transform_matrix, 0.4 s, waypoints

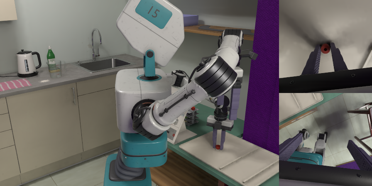R 342 -147 406, 0 0 -100, 0 -100 0, 128. L 457 232 20, 0 0 -100, 82 -57 0, 28. Base. Camera -12 -1095 821, 4 94 -34, 100 -5 -2
right matrix: 1.000 0.000 0.000 0.342 0.000 -1.000 0.000 -0.147 0.000 0.000 -1.000 0.406; gripper: 0.128
left matrix: 0.572 0.820 -0.001 0.457 0.820 -0.572 0.000 0.232 -0.001 -0.001 -1.000 0.020; gripper: 0.028
base: 0.000 0.000 0.000

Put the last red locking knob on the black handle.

left matrix: 0.573 0.819 0.000 0.457 0.819 -0.573 0.000 0.232 0.000 0.000 -1.000 0.031; gripper: 0.016
